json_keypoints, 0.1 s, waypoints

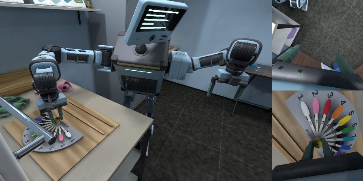R 564 -333 66, -1 0 -100, 78 -62 -1, 26. L 392 436 231, 0 0 -100, 0 100 0, 110. Base. Camera 1006 107 548, -86 -12 -50, -17 98 7
{"right": {"points": [564.6, -333.1, 185.8, 545.9, -318.3, 65.9, 582.0, -346.9, 65.6]}, "left": {"points": [391.9, 435.7, 350.7, 391.8, 500.7, 230.7, 391.8, 370.7, 230.7]}, "base": [0.0, 0.0, 0.000]}

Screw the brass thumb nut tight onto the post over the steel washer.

{"right": {"points": [565.1, -333.0, 187.1, 546.0, -320.7, 67.3, 582.8, -344.5, 67.0]}, "left": {"points": [391.5, 435.9, 350.7, 391.4, 500.9, 230.7, 391.5, 370.9, 230.8]}, "base": [0.2, 0.2, 0.000]}
